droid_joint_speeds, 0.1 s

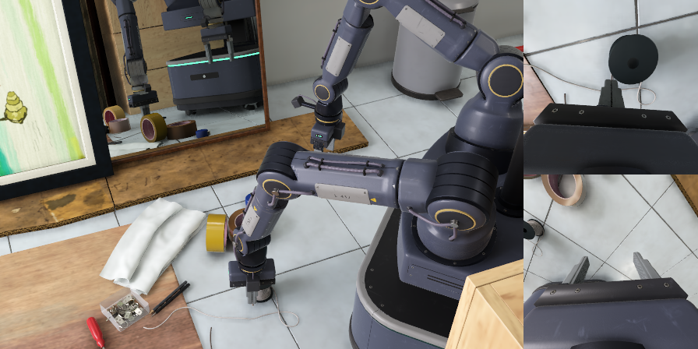R joints -9 65 -25 100 10 16 -11, 450 -219 250, 0 0 -100, 0 -100 0, 82. L joints 5 101 -6 60 -39 22 -27, 493 143 42, 0 0 -100, -86 -50 0, 1. Torso joints 74. Camera 6 1183 1465, 31 -69 -66, -91 -41 1

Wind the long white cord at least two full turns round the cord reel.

[0.00, 0.00, 0.00, 0.00, 0.00, 0.00, 0.00, 0.25, -0.45, -0.02, -0.51, 0.84, 0.02, -0.80, 0.63, 1.00, 0.000]
